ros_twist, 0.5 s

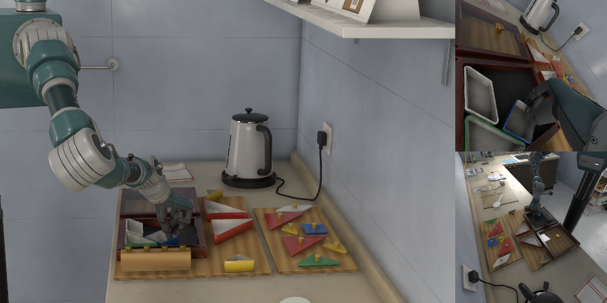R 347 -156 45, 3 2 -100, 86 51 4, 0, tips 15 40 124, 25 52 125, 4 52 124, -10 43 56, -22 42 51. Base. Camera -150 -1790 744, 35 90 -27, 93 -36 2

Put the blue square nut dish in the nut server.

twist: {linear: {x: 0.000, y: 0.000, z: -0.001}, angular: {x: 0.00, y: 0.00, z: 0.00}}
gripper: {position: 0.010}
thumb: {thumb_x: -0.002, thumb_y: -0.041, thumb_z: 0.013}
index: {index_x: 0.002, index_y: 0.030, index_z: 0.007}
middle: {middle_x: 0.001, middle_y: 0.027, middle_z: 0.007}
ring: {ring_x: 0.000, ring_y: -0.004, ring_z: 0.004}
little: {little_x: 0.000, little_y: 0.000, little_z: 0.000}
cmd_vel: {linear: {x: 0.000, y: 0.000}, angular: {z: 0.000}}
